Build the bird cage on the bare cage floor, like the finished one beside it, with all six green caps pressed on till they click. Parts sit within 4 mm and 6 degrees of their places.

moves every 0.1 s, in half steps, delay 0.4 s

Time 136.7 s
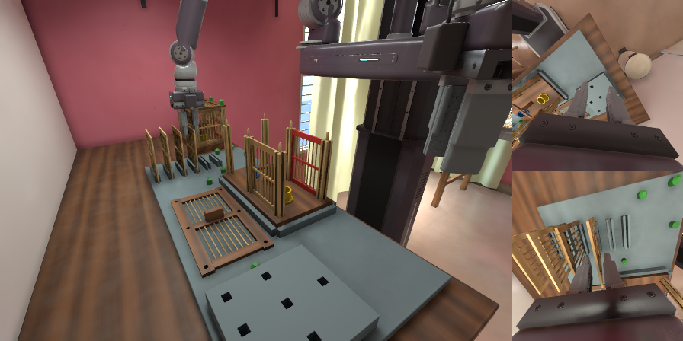C525 R443551437495600497586506551024e480433445 L550524308500600500475500403035e569405336

R503484500
R504466501
R504448501
R510438497498502499500
R524430483498512499500
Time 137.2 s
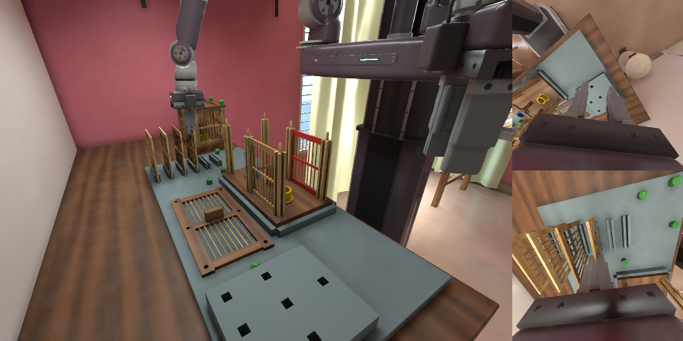C525 R443551437495600497586506551003e480432445 L550524308500600500475500403035e569405336

R540426465498522499500
R550422453498528499500
R555420449498530499500
R557420448498532499500
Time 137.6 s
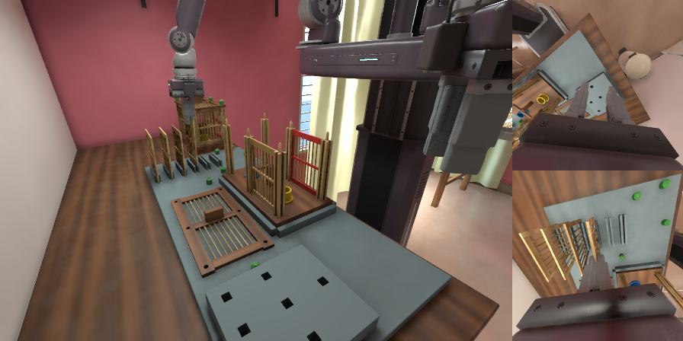C525 R444541436495600497586506551003e484424446 L550524308500600500475500403035e569405336

R557420448497532498500
R558420449497532498500
R557422451497532498500
R558424449497532498500
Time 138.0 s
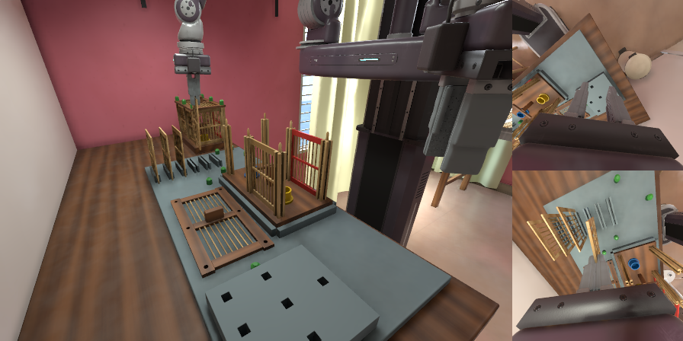C525 R453526429494600497593507536003e496410442 L550524308500600500475500403035e569405336

R561430446497534498500
R563444443497536498500
R564462441497536498500
R563480440497536498500
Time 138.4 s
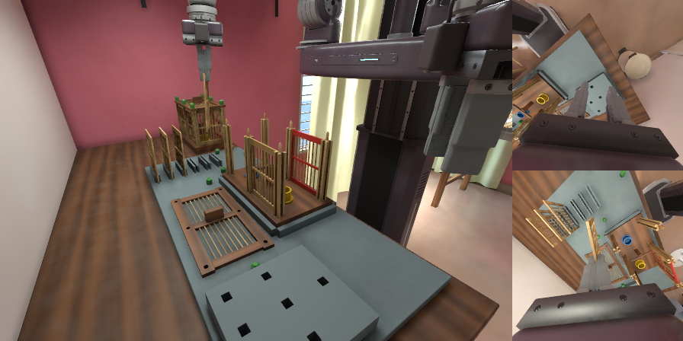C525 R466507416493600497599507509003e512398440 L550524308500600500475500403035e569405336

R564492441497536498500
R564496441494536498500
R564498441494536498500
R563498443497536498500
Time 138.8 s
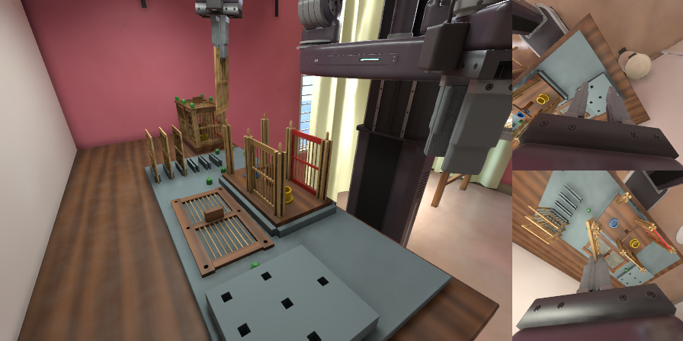C525 R480495404492600497598507483003e524392440 L551524308500600500475500403035e569405336

R566498443497538498500
R566498443495538496500
R563496443494536498500
R564498441496536499500
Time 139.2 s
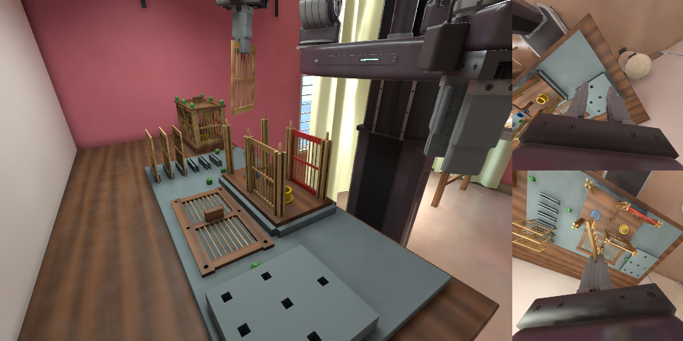C525 R493494391492600496590505457003e530392436 L550524308500600500475500403035e569405336

R564498441497536498500
R561498446497534498500
R554500451496530499500
R539506467496520499500
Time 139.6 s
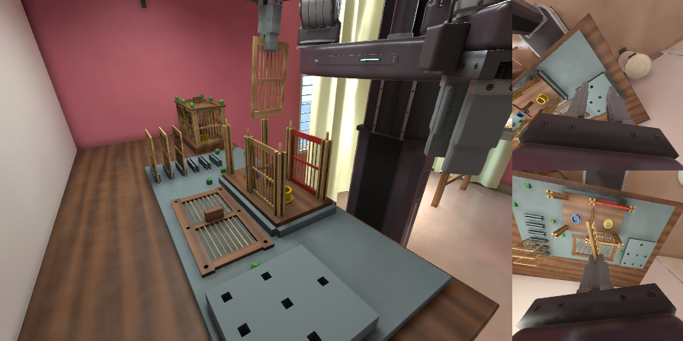C525 R506494380492600496577503436003e535393430 L550524308500600500475500403035e569405336

R521514483497512498500
R508514496
R502510501
hold
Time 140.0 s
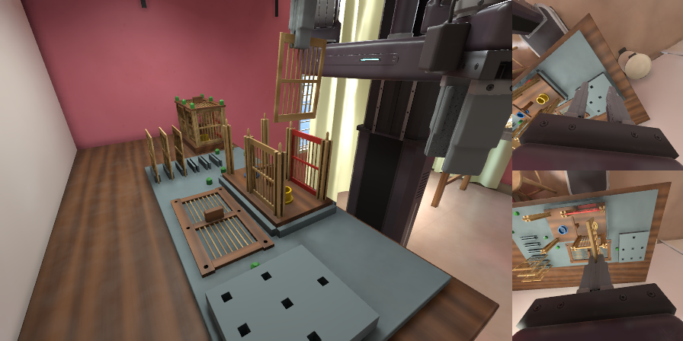C525 R520493366491600496556501417003e539395423 L551524308500600500475500403035e569405336

hold
hold
hold
hold
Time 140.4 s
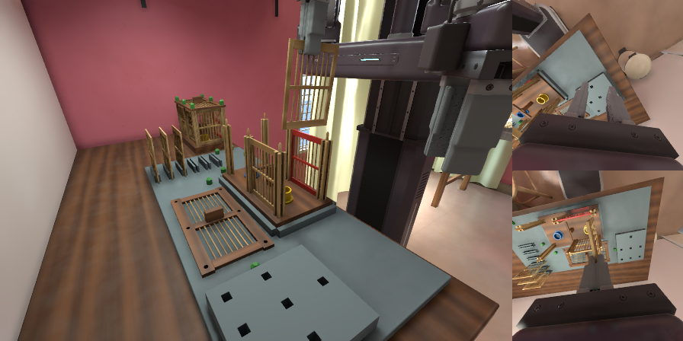C525 R523496363492600495551500414003e540397420 L550524308500600500475500403035e569405336

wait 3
R501500506
hold
R500498503
hold
hold
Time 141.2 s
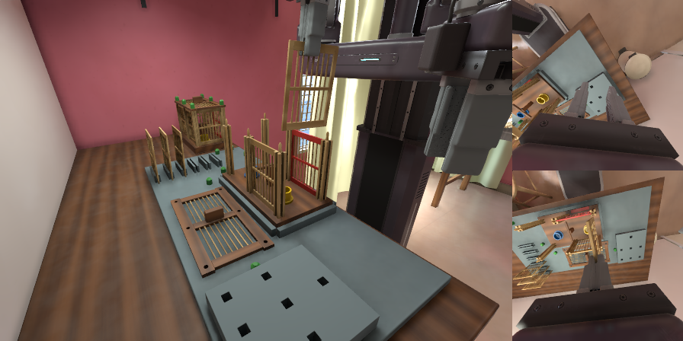C525 R523496363492600495552500414003e540397420 L550524308500600500475500403035e569405336

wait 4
R502508504
R502518504
R502522504500502500500
R500522503e495504483 Le502500501
R500518503
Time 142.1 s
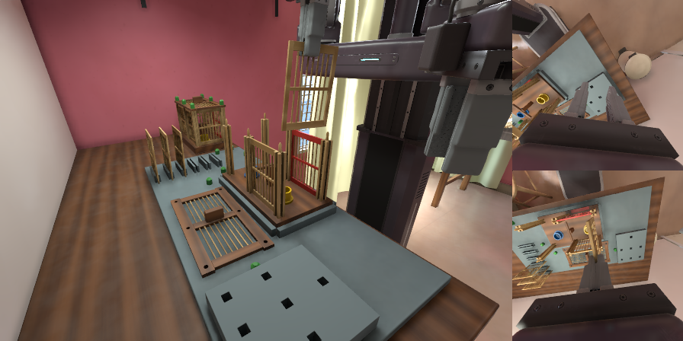C525 R523496363492600495552500414003e539397420 L550524308500600500475500403035e569405336

R502516504
R502514504
R500510503
R502506504
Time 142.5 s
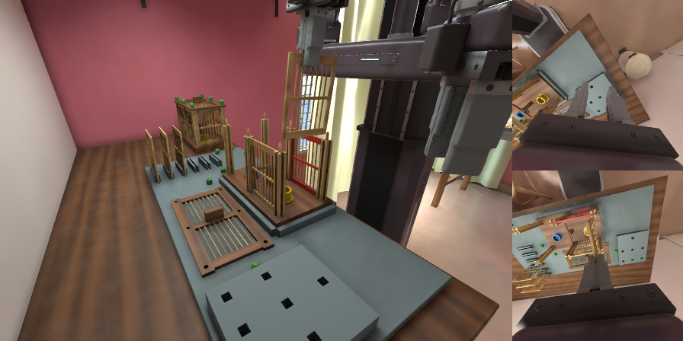C525 R523501363493600495551500414003e539398418 L550524308500600500475500403035e569405336

R503504505
R503504505
R500506503
R499510502501500498500
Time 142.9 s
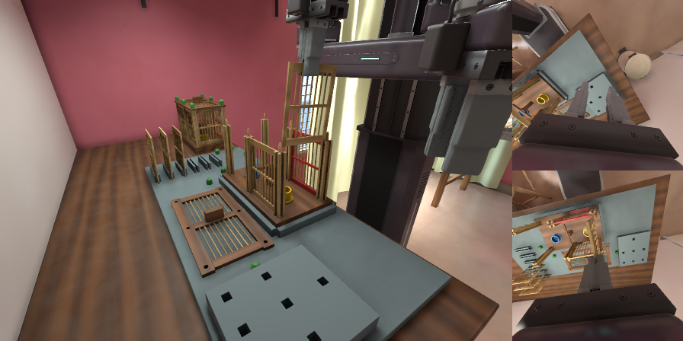C525 R523505364493600495551500414003e539400416 L551524308500600500475500403035e569405336

R497510500
hold
R499508504501500496500
hold
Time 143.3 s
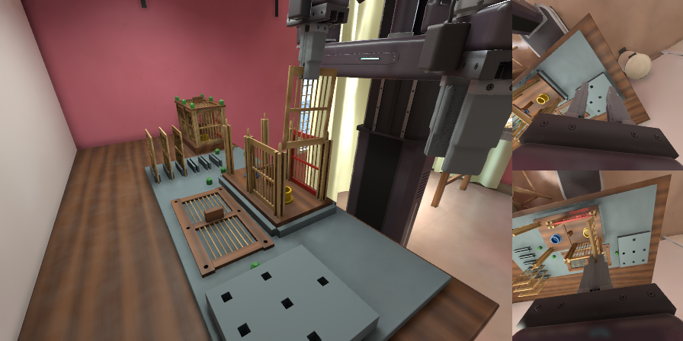C525 R523506364493600495551500414003e539400415 L551524308500600500475500403035e569405336

hold
hold
R500494503e502506507 Le505504507
R500482503
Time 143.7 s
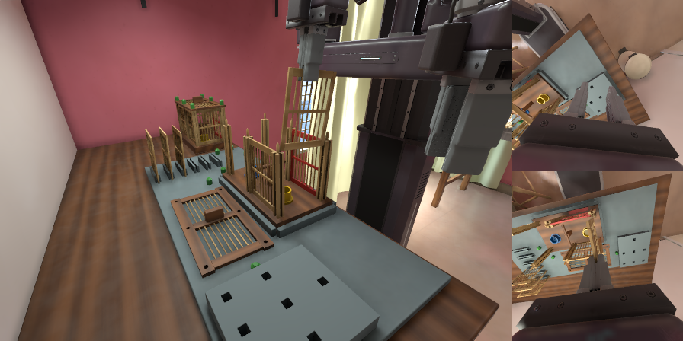C525 R523507363493600495551499414003e538401414 L551524308500600500475500403035e569405336

R499470504
R501462506
R502466504
R503474502500498503500
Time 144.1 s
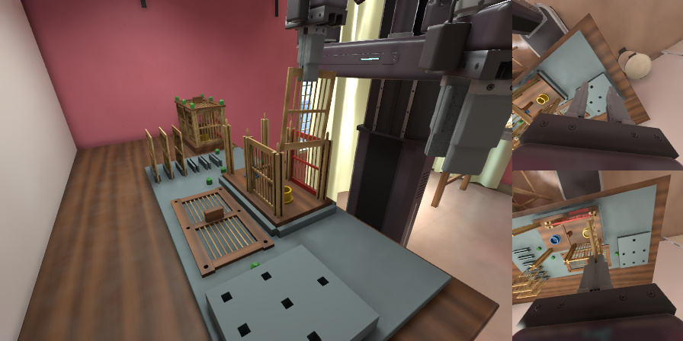C525 R523507363494600496551499414003e538401415 L551524308500600500475500403035e569406336

R502484501
R500492503499500502500
hold
hold
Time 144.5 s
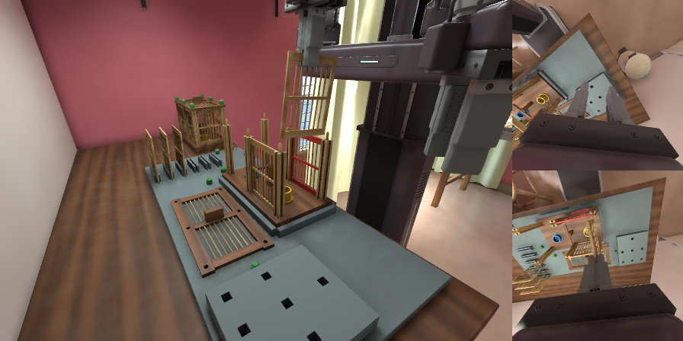C525 R523500364494600496551499414003e539399419 L550524308500600500475500403035e570406337

hold
hold
hold
R502500501
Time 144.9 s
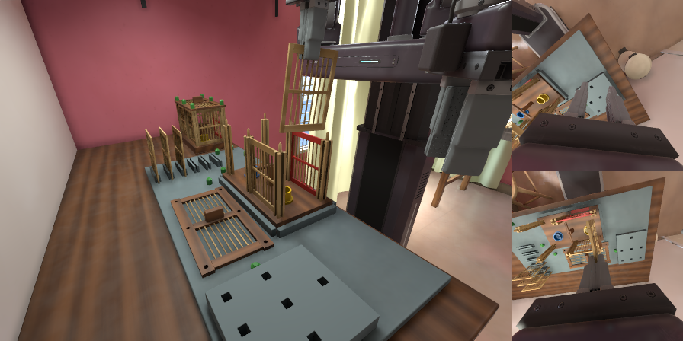C525 R523498363493600495551500414003e539398420 L550524308500600500475500403035e570406337

R502500501501500498500
R502500504501500496500
hold
R500500503501500498500
hold
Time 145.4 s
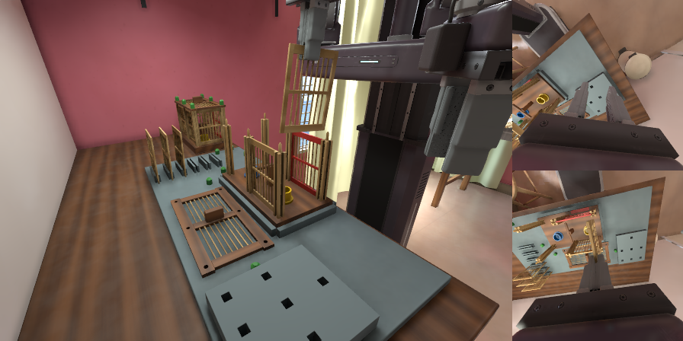C525 R523498363493600496551500414003e539398420 L550524308500600500475500403035e570406337

hold
hold
hold
R501502506
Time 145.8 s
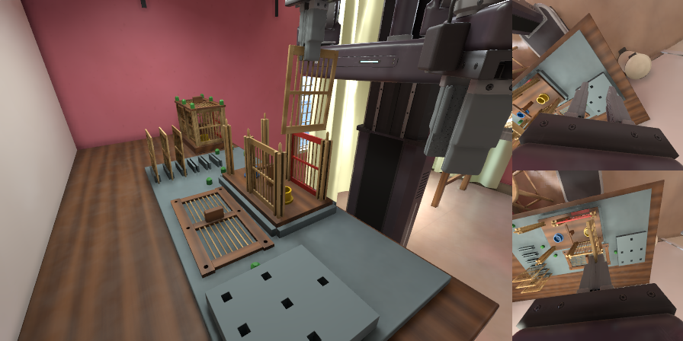C525 R523498363495600497551500414003e539398419 L550524308500600500475500403035e570406337

R502506504
R500514503
R500518503
R500518503
R500516503
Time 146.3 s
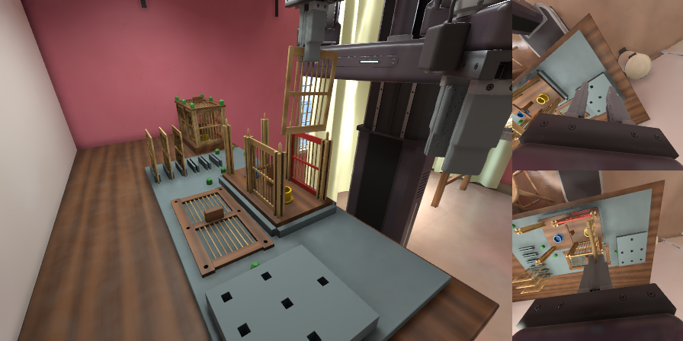C525 R523499364495600497551500414003e539399419 L550524308500600500475500403035e570406337

R502514504
R502510504
R502506504
R503504505
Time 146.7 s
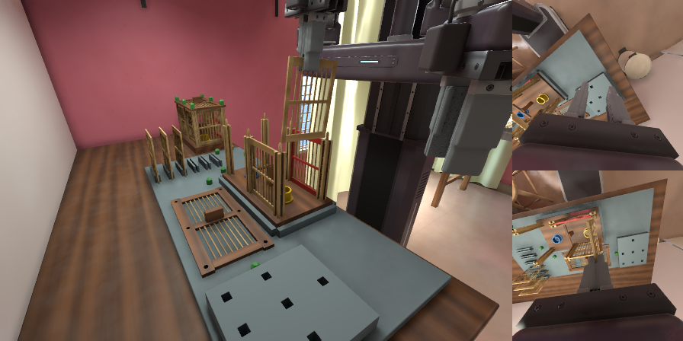C525 R523503363495600497551500414003e538400417 L550524308500600500475500403035e570406337

R505506504
R502508501
R499510502501500498500
R496508502502500497500
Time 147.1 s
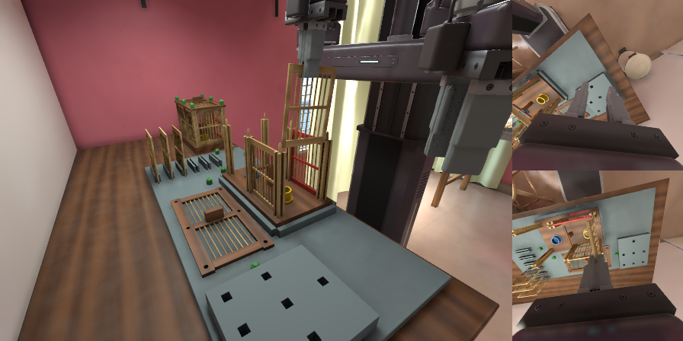C525 R523505364495600497551500414003e538401416 L550524308500600500475500403035e570406337

hold
R499500502
hold
hold
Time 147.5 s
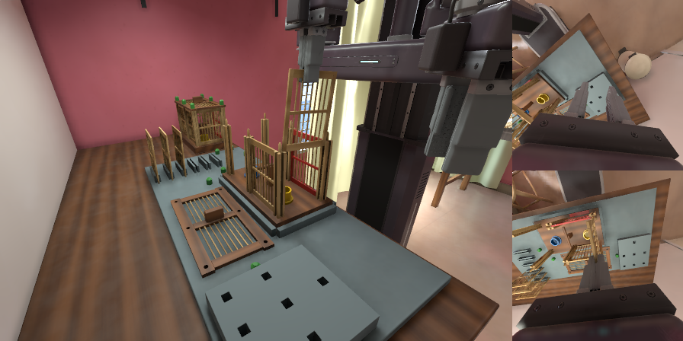C525 R523508363496600497551500414003e538402414 L551524308500600500475500403035e570406337

R496514502502500494500
R491530498505500491500
R491546495503500492500
R494558498
R499572502
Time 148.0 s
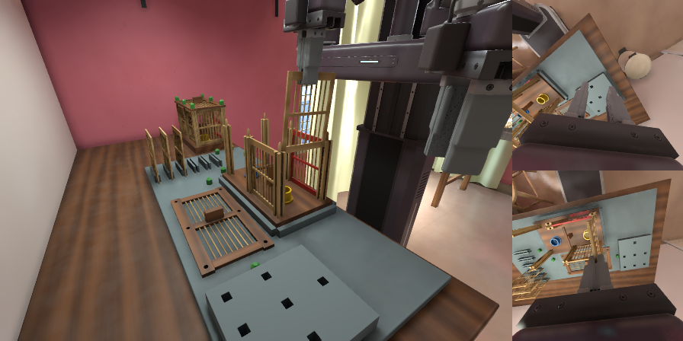C525 R523508363496600498551500414003e537403414 L551524308500600500475500403035e570406337

R502580504500500500500
R502586504
R500582503
R500568503
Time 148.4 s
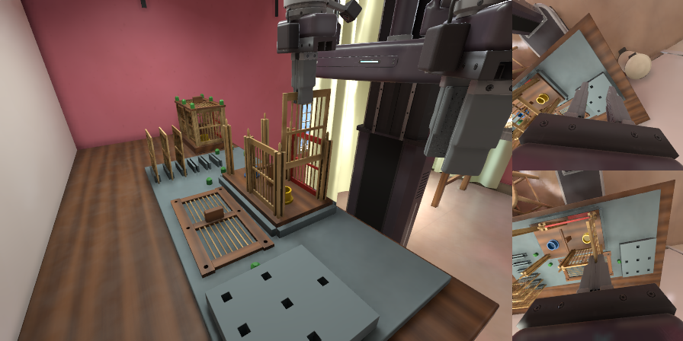C525 R521518362502600501551500414003e533410407 L550524308500600500475500403035e570406337

R500550503
R502526504
R502506504
hold
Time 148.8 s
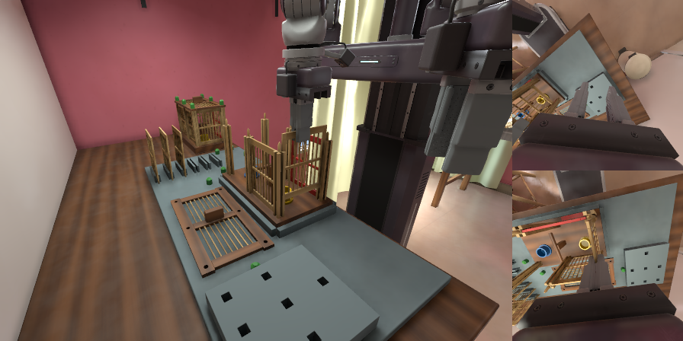C525 R521537362502600502551500414003e531421399 L551524308500600500475500403035e570406337

hold
R500502503500500500521
hold
hold
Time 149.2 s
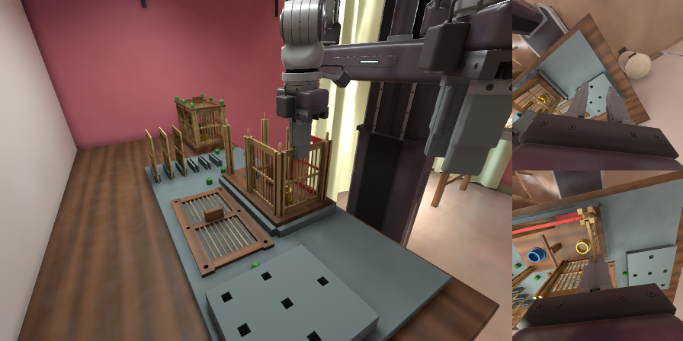C525 R521543362502600501551500414003e530426396 L550524308500600500475500403035e570406337

hold
R502494504
R500480503
R499466502
